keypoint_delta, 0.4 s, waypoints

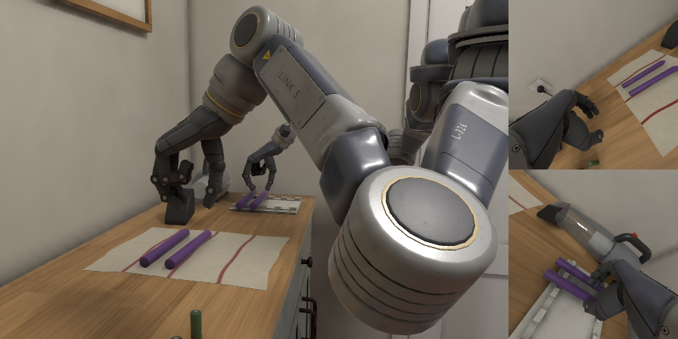R 17 237 1193, 0 100 -1, -98 0 22, 29, tips 15 25 124, 24 68 125, 7 69 125, -10 40 66, -22 39 59. L -87 131 569, 2 99 10, 97 0 -25, 29, tips 15 -25 124, 24 -68 126, 7 -69 125, -10 -40 66, -22 -39 60. Base. Camera 1178, 0 16 99, 100 0 0

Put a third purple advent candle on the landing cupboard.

R503534499504499500495499502t500500500i500500500m500500500r500500500l500500500 L500500500496500500505500498t500500500i500500500m500500500r500500500l500500500 B500500500
